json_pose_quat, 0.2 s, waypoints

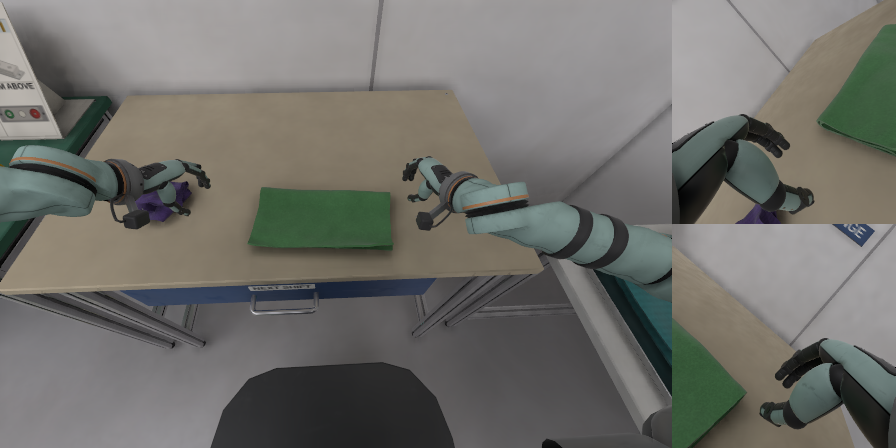R 493 -174 222, 36 20 -91, 92 8 38, 29, tips 13 19 104, 17 60 105, 3 60 105. L 476 245 233, 13 -13 -98, -90 40 -17, 50, tips 13 -8 104, 18 -71 105, 4 -70 105. Base. Head -3 49. Camera 137 -4 630, 55 -3 -83, -5 -100 1
{"right": {"position": [0.493, -0.174, 0.222], "rotation": [0.067, 0.650, 0.731, 0.198], "gripper": 0.029, "thumb": [0.013, 0.019, 0.104], "index": [0.017, 0.060, 0.105], "middle": [0.003, 0.060, 0.105]}, "left": {"position": [0.476, 0.245, 0.233], "rotation": [0.018, -0.542, 0.835, -0.090], "gripper": 0.050, "thumb": [0.013, -0.008, 0.104], "index": [0.018, -0.071, 0.105], "middle": [0.004, -0.070, 0.105]}, "base": [0.000, 0.000, 0.000], "head": [-0.051, 0.849]}

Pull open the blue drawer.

{"right": {"position": [0.492, -0.174, 0.222], "index": [0.017, 0.061, 0.105]}, "left": {"position": [0.487, 0.267, 0.237], "rotation": [-0.011, -0.523, 0.852, -0.017], "index": [0.018, -0.070, 0.105]}, "head": [-0.052, 0.852]}
